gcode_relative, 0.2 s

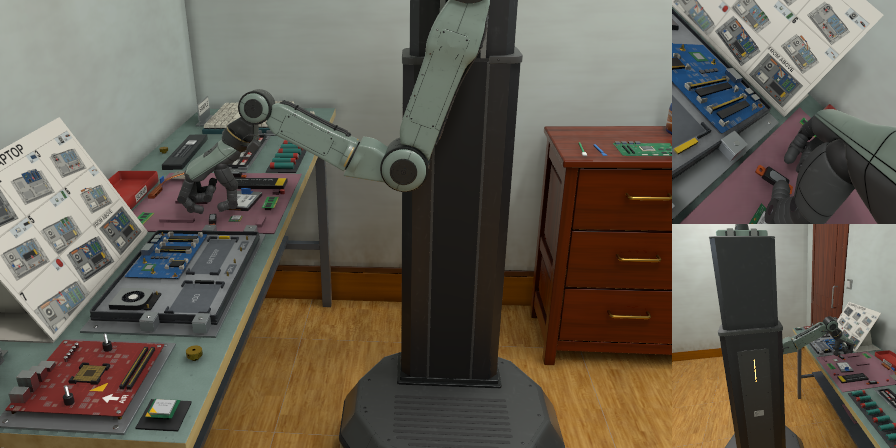R 90 -554 22, 0 1 -100, 21 -98 -1, 15, tips 22 32 128, 23 80 130, 8 53 90, -13 48 79. Base. Camera 1442 -106 618, -90 -11 -41, -11 99 -4

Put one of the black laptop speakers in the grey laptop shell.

G91 G1 X1.5 Y1.2 Z-5.0 A0.0 B0.0 C0.0 S14.5
M100 (thumb) -0.1 -0.2 1.1
M100 (index) -0.7 -1.0 0.0
